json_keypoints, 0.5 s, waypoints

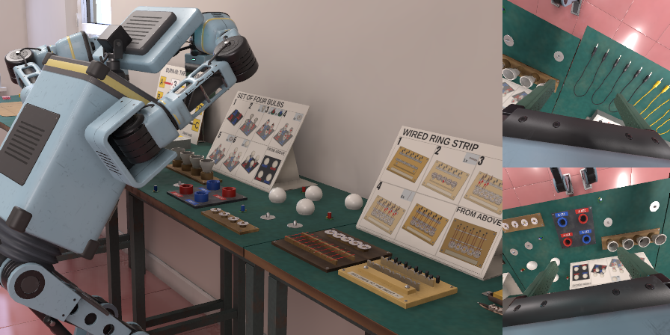R 432 9 309, 0 0 -100, 0 100 0, 110. L 382 478 233, 4 -9 -99, -14 98 -10, 110. Base. Camera -726 -1790 603, 58 78 -24, 80 -60 1
{"right": {"points": [432.2, 8.4, 429.2, 432.1, -56.5, 309.2, 432.2, 73.5, 309.3]}, "left": {"points": [377.3, 489.0, 352.8, 372.7, 541.7, 227.0, 391.5, 413.7, 239.9]}, "base": [0.0, 0.0, 0.000]}

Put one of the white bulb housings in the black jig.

{"right": {"points": [432.2, 8.7, 429.2, 432.1, -56.3, 309.2, 432.2, 73.7, 309.2]}, "left": {"points": [392.4, 519.4, 285.1, 382.5, 556.3, 154.1, 411.8, 432.7, 181.6]}}
